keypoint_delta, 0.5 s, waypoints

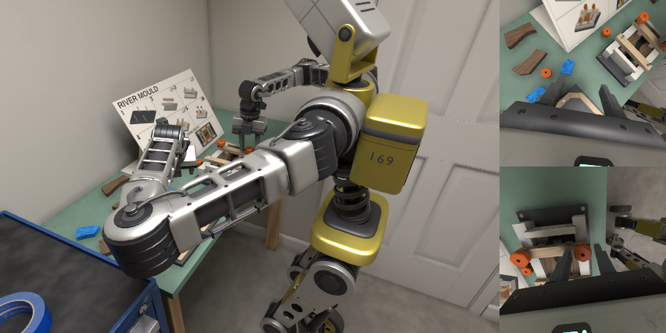R 11 535 922, 0 100 0, 96 0 -29, 42. L -192 479 690, -11 81 58, 98 0 19, 65. Base. Camera 614, 1 55 83, 100 -2 0

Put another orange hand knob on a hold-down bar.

R490449546495496517500498552 L448545513458503498495503480 B500500500
